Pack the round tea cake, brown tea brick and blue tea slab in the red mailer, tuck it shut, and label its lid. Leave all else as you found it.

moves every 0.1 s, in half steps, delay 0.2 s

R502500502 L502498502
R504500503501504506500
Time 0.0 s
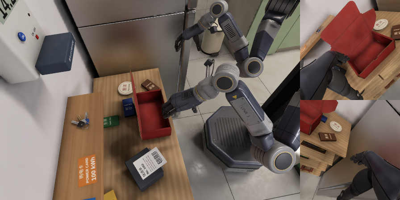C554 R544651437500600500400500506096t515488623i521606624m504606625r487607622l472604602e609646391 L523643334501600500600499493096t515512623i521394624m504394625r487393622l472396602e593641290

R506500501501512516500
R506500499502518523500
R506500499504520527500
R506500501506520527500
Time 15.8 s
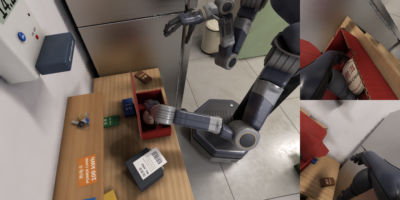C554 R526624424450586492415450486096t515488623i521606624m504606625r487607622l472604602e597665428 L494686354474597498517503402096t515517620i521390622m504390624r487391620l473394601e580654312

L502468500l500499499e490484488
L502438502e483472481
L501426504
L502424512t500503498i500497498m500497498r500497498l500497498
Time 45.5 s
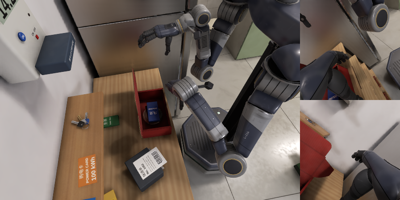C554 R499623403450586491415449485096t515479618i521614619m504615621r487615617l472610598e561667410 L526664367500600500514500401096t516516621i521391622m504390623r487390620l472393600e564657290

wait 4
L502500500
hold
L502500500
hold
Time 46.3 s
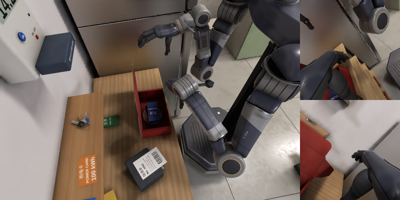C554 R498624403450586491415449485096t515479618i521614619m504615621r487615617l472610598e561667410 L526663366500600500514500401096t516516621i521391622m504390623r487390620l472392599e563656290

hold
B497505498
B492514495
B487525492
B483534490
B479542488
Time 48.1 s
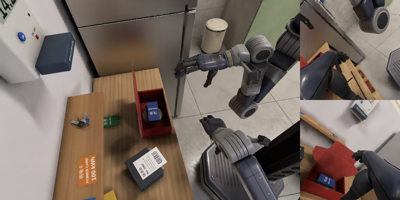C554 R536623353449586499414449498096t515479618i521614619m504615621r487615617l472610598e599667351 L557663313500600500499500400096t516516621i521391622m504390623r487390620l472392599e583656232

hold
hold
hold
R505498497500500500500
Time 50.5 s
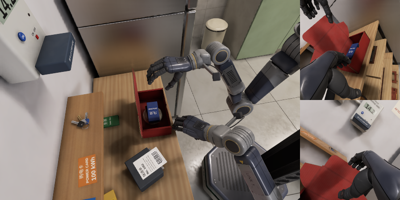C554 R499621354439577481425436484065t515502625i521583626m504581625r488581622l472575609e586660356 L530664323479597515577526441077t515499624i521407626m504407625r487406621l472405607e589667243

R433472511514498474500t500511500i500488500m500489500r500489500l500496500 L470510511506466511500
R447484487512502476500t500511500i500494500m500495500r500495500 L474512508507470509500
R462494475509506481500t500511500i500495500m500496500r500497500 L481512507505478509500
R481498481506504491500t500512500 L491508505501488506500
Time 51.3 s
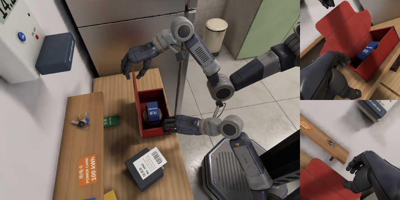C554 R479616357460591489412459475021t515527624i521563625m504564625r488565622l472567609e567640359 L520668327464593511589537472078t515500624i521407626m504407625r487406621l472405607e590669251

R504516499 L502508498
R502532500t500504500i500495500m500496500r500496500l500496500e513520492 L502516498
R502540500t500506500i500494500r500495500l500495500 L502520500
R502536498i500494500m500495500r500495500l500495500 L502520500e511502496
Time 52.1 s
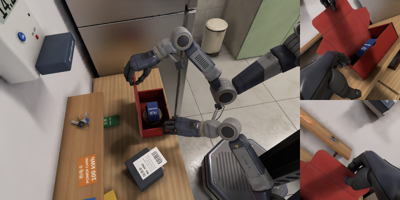C554 R479625357460591489413458475008t516535625i521557626m504559625r488559622l472561609e572645358 L520673327464593511588538472079t515500624i521407626m504406625r487406621l472405607e594670251

R506502501498500510500t500500499i500498499m500495500r500495500
R510504502494500523500t501510497i499491497m500499499r500493500l501494500
R512506502491500531500t502518493i499487495m500499498 Lm500502500
R512510504490500535500t502526490i499486494m500498497
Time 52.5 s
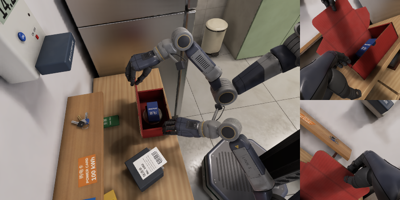C554 R480624357455588488415453476004t515535625i522555627m504552626r487552622l472554609e575650357 L520673327464593511588538472079t515500624i521407626m504406625r487406621l472405607e594671251

R515512505490500537500i499488495
R520512503490500537500t502524491i498488495l500499500 Lm500503501
R524514504490500539500
R526516504490498539500i498488495r501498499
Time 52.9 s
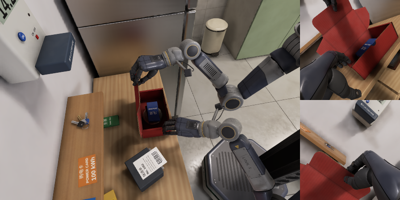C554 R482625357437575482427434480001t515536625i523553627m504551623r487548622l473551609e584658358 L520673327464593511588538472079t515500624i521407626m504405625r487406621l472405607e594671250

R530524505490498535500 Lm500503500
R533530508491500531500
R531538507494502521500
R525544506496500512500t503517494i499495498
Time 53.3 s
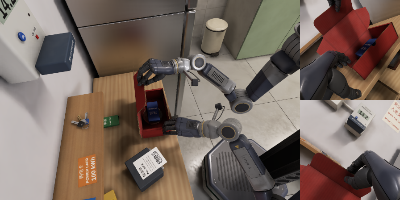C554 R487628358419555477447416485000t514536625i521552626m504550623r488548622l472550610e599669360 L520673327464592511588538472079t515500624i521407626m504406626r487406621l472405607e594671250

R515540505t501505499i500498500m500499500r500499499
R508532503t500498500i500501500m500500499r500499500l500501500
R506526503t500497500i500502501m500502500r500501500l500503500
R508524503t500500499i500501500m500501500r500499500l500501500
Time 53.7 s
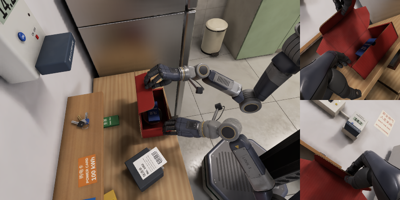C554 R493635359414545476457411488000t515537625i521551626m504551623r488549622l473550609e612674364 L520673327464593511588538472078t515500624i521406626m504407625r487406621l472405607e594671251

R510526504t500500499i500502500m500501500r500501500l500502500
R507528505t500497500i500504500m500504500r500504500l500504500
R503540505t500490499i500514498m500511500r499518499l500517500
R501548504t501488499i500522498m500519502r501521498 L500496500
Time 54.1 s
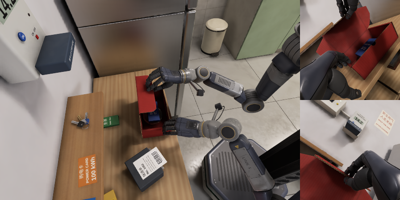C554 R494639359414545476457411488005t514533625i521552626m504553623r488551623l473551609e615675365 L520673327464593511588538472078t515500624i521406626m504407625r487406621l472405607e594671250

R507538507t501490499i500523495m500518501r501518498 L494472497502498502500
R520520513t500502500i499514497m500511501r501503499 L487446490503498507500m500501500
R548496526t500502500i499502500m500507500r500500501l500506500 L474430475506500513500m500499500
R566482543t500495500i500501502m500510499r499505501l500512500 L460426463509498522500m500498500
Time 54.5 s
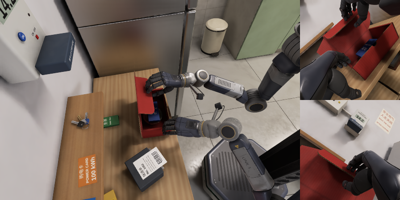C554 R496647360414545476457411488040t515521624i521576624m504576625r488573621l472568609e621676366 L519669326463592512588539473078t515500624i521406626m504408625r487406621l472405607e591669250

R537490569499498496500t500484500i500508502m500513500r499514500l500519500 L450430457512498526500e496492475
R495506590497494493500t500492500i500502501m500500501r499508499l500507499 L444434456512498526500e496490473
R464514597495492493500t500489500i500508500m500502501r500513499l500509499 L436444457512498524500e496490477
R446516592497492493500t500488500i500511500m500507500r500512499l500510497 L428456458510498524500e495490479
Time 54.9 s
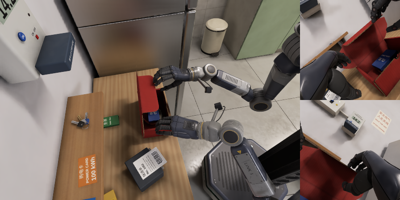C554 R505645370415546475456411488050t515517624i521579625m504586624r488579622l472581610e625677367 L511655319450585516582552477078t515500624i521406626m504407625r488406621l472405607e590668247

R433508584499490492500i500514500r500510500 L422464459510498524500e491490482
R423496574499488492500i500508500m500506500r500503500 L419474464511498522500e486488486
R413486559499488494500i500501500 L415484472511500520500
R406478541501486492500i500497500 L416490482511502518500
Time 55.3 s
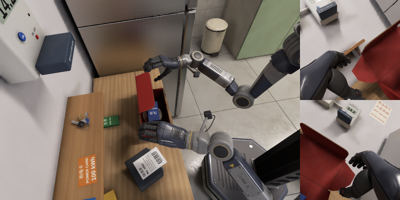C554 R493648390419550468452413486075t515503624i521593626m504592625r487594621l472593608e604672371 L494644310436573522571568482078t515500624i521406626m504407625r488406621l472405607e588665242

R407476523501484492500 L435494503512502516500
R410474507501482492500 L458496521510504512500
R430476484500482490500 L482498521507504507500
R454480462500484490500 L496496510
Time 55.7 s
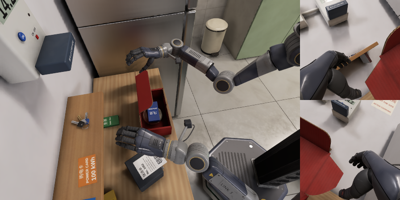C554 R473644399427554459449416481078t515500624i521594625m504594625r487594621l472595607e581656383 L475641307427562528561578488078t515500624i521406626m504407625r487406621l472405607e583663242

R478490464499490494500 L502498500
R493494481
hold
hold
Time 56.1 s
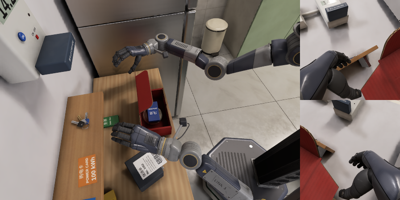C554 R462641394436558450447419474078t515500624i521593625m504594625r487594621l472595607e571642389 L472641310425559531559580489078t515500624i521406626m504407625r487406621l472405607e582663245

R518500489 L516498515
R534500479502500502500 L528498527497498504500
R543500483505500509500 L539498523494498509500
R546498489508500515500 L544498517490500513500
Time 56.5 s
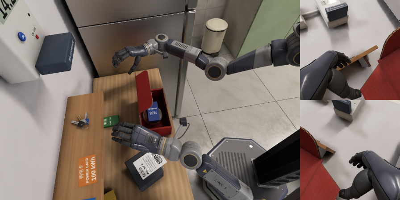C554 R463641393436558450446419475078t515500624i521593625m504594625r487594621l472595607e572644388 L474641311425559531559580489078t515500624i521406626m504407625r487406621l472405607e583663246

R547500487509498518500t503500500 L543500521488500514500
R545500483509498518500t505500501 L542500525488500514500t504499500
R542502477507498517500t507501501 L541502531488500514500e527516521
R539502470507500517500t508502501 L537502536487500516500t507499501e525514522
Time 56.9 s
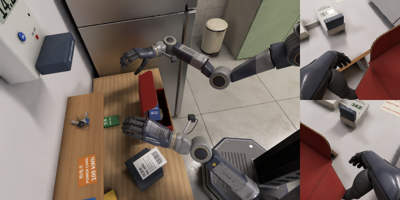C554 R472641391430554453455416470079t510500624i521593625m504594625r487594621l472595607e578653383 L482640315420554526552584484079t511500624i521406626m504407625r487406621l472405607e589668250

R536504465507500517500t508503501 L530502537487500516500t507499501
R533504463507498517500 L526502541488502514500
R529502462508498515500t504502500 L521504542489502514500t504499500
R527502462506498513500t501503500i500498500m500498500r500498500l500499501 L518502539492500513500t501498500i500502500m500502500r500502500l500501501
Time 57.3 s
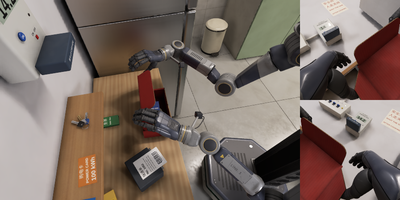C554 R481641385423547457468413463079t516500625i521593625m504594625r487594621l472595607e587662377 L490641323414547521541587474078t515500625i521406626m504407625r487406621l472405607e596672256

R517502468501502504500t499505500i500497500 L511502532497498504500t499495500
R510502479497506493500t499512501i500494501m500496500r500495500l500495502 L504502523505494495500t500489501i500506501m500504500r500506500l500505502
R502502490492510487500t501518500i500491500m500495499 L501502508510490489500t501482500i500509500m500505499
R500504500490512484500i500492500m500495500r500494500l500496501 L501504496512488488500m500505500r500504500l500503501
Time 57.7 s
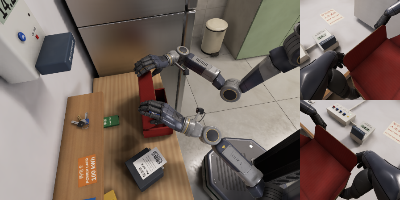C554 R485641379420543458473412460076t515501624i521592625m504592625r487592621l472594608e592665373 L492641331412543519536588469076t514498624i521408626m504408625r488407621l473406607e596673259

R513508504490504496500t503517499i500492500m500496500 L513508496511494498500t503483499i500507500m500504500r500503500l500502500
R528514505492496511500t503513498i500492499m500493500r500493500l500494500 L529512499506502511500t503491499i500503500
R536518506493494517500t503508499m500493500r500491500l500492500 L538516500503508519500t503491499i500508500m500508500r500507500l499506500
R537522506495492519500t502504499r500492500l499494500 L538520502499508520500t502495499i500508499r500509500l499505499
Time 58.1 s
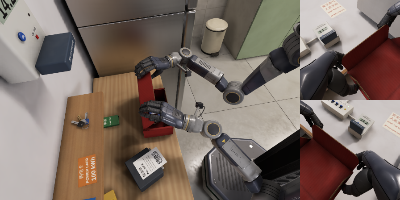C554 R487643378421547460465412467055t513516625i521584626m504587625r487586621l473588609e595668372 L493643331413546516543588478055t513484625i521416626m504413625r488413621l473412610e596673261

R536524506497492520500t502498500i500495500m500498500r500497500l500498500 L534524502499508520500t502500500i500505500m500504500r500506500l499504500
R532528505497492518500t502493501i500499500m500501500r500503500l500503500 L532528501499508518500t501507501i500501500m500499500r500499500l500498499
R530532505497492516500t502488501i500502500m500504500r500507500l501504500 L530530503497508516500t501512501i499497500m500495500r500494500l500495500
R528532505499492516500t502490501i499500500m500502500r500505500l500504500 L526532502497508518500t502510500i499500499m500498500r500496500l500496499
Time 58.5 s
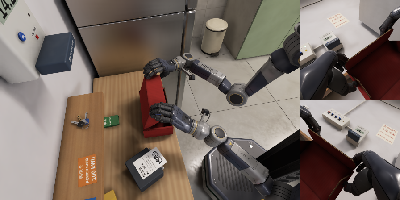C554 R495647380417531453482407469046t513521624i522582625m504580625r487578621l472581609e601670371 L502647332408531522525594476045t514479624i522418626m504420625r488421622l472418610e610676260

R526532504499492518500t502492500i499499500m499502500l500503500 L524534502497508518500t503508500i500501500m500498500r500498500
R522530504499492516500t502495500 L522530502495508515500t503505500i500502500
R512520502499494508500 L514520502i500503500
R504508501500498502500t503499500i500496501 L504508501500502502500
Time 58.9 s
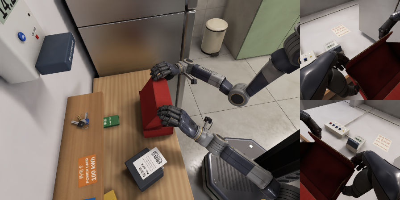C554 R501652381416520449495405470060t514510624i521586625m504584625r487584621l472586609e602671371 L507652333406520527513595473060t514490624i521414625m504416625r488416622l472414609e615677258

Rt502506500i500496500m500499500r500496500l500495500 Lt502494500m500502500r500504500l500504500
Rt501509500i500495500m501498500 Lt501491500i501504500
L498500500500498498500r500503500
R500506498501500496500 L496498497504494487500t501496500i501503500m500501500r500499500l500499500
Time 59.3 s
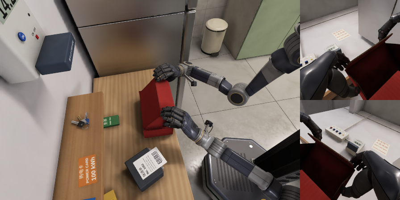C554 R503654381417516447501405470063t514508624i521586626m504585625r487583621l472585610e601671372 L509654333406516529508596472062t514492625i520414625m504415625r488417622l472415609e616677257

R504510499503500492500m500498500 L493496495509490473500t501503500i500500501m500499500r500495500l501498501
R510510500503502492500t501501500i500496500r500501500l500501500 L493496495509490467500t501506500i500498500m500498500r500493500l500493500
R514510500504504490500t501497500i500498500m500499500r500504500l500504500 L495494495507492469500t501504500i500501500m500501500r500497500l500497500
R518512501504504488500t501494500i500499500m500501500r500506500l500505500 L496498497502494476500i500502500m500501500
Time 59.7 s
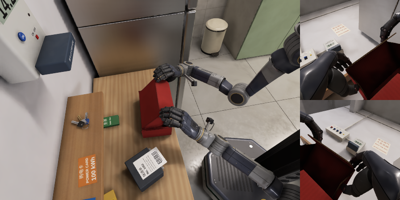C554 R503655381417518447499405469056t514514624i521586625m504585625r487580621l472581609e602671372 L508654333407525526519595476057t514487625i521415625m504415625r488418622l473416609e617677259

R526514502504504487500t501494500i500499500l500505500 L498504498496498485500t502496500m500501500r500504500l500504500
R534512502505506483500t502494500i500499500m500501500r500503500l501502500 L498510498491498490500t502487499i500504500m500502500
R542508501503508480500t502495500i500500501m500501500r500503500l500503500 L496512497489498490500t502483499i500506500m500503500r500504500l500503500
R551504496499510480500t501497500 L492514499490498486500t502482498i500508499m500505499r500504500l500503500
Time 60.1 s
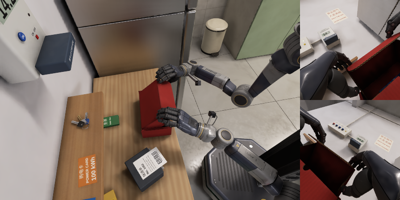C554 R508658382417528451489406466063t514509624i521587625m504587625r487585621l472588609e610674370 L507656332412543523538590478061t514491624i521416625m504415625r488416622l473415609e616677261

R554502491497512479500t500499500 L486516500491496482500t502482497i500510499m500507499r500505500l500504500
R546500479497512481500t500501500i500499499 L488520500492496485500t502489498i500509499
R536500465497512481500 L494524501495498491500t501494499i500509499m500506500r500507500l500507500
R532498442497514481500 L496522499497498495500t501501501i500507500r500507500l500507500
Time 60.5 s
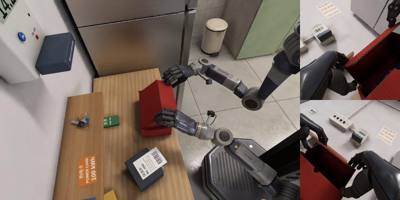C554 R519659381419541457471410468067t515506624i521587626m504587625r487588621l472590609e626677367 L505659331417554517548583473036t515472622i521420625m504422624r488422622l473420609e611676261

R530498418497514483500i500501500 L498518500t500503501
R527498413496514485500 L500514500500500498500t500505501i500504500r500503500l500503500
R521498420498512488500 Lt501505501i500502500m500500501
R513506435501510492500 Lt501505501m500499501
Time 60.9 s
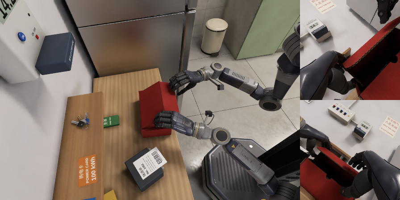C554 R525660369421550464457414473066t515506624i521587625m504587625r487588621l472590609e642676367 L504663331419556515551581471032t515471623i521424625m504426624r488428622l473426609e611676261

R506516450503508494500 Li500501500
R499522469503506496500 Lt501503501
R494524485
R489524492
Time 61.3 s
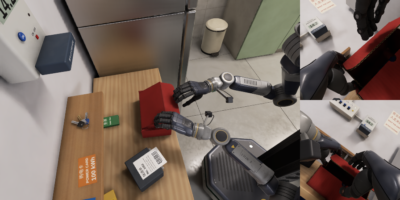C554 R528662354423556470449417477066t515506624i521587625m504587625r487588621l472590609e654674371 L504663331419557515551581471037t514476624i521424625m504426625r488429622l473427609e611676261

R483520495 Lt502502500i500501500
R476520496
R474518496
R474514496
